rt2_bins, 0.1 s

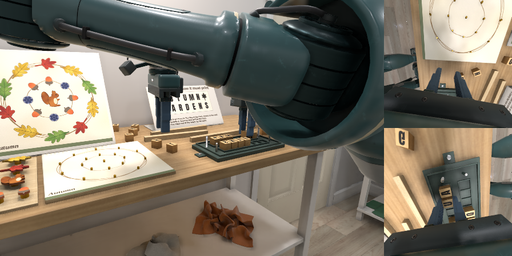R 419 -41 39, -5 5 -100, -100 -3 5, 23. L 404 243 92, 1 1 -100, 99 -15 1, 32. Base. Camera -133 480 234, 83 -49 -25, -51 -86 2

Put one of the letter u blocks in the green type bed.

0 129 127 127 128 128 128 255 128 128 128 128 128 128 181 128 128 128
